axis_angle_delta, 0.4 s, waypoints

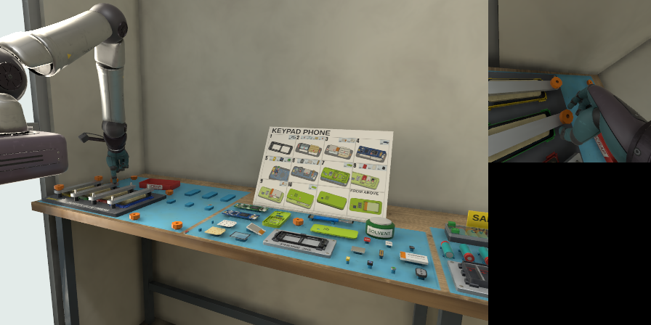R 572 276 856, 1 0 -100, 68 73 0, 26, tips 14 17 124, 15 73 125, 6 43 74, -10 40 66, -22 39 59. Base. Camera -267 -685 1130, 89 43 -17, 44 -90 2

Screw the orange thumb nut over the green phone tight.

position: -0.2 -0.1 0.0; rotation: 0.25 0.92 -0.30 0.2; gripper: 2.1; thumb: 0.1 0.6 0.0; index: 0.0 -0.2 0.0; middle: 0.0 0.0 0.0; ring: 0.0 0.0 0.0; little: 0.0 0.0 0.0
base: 0.0 0.0 0.0
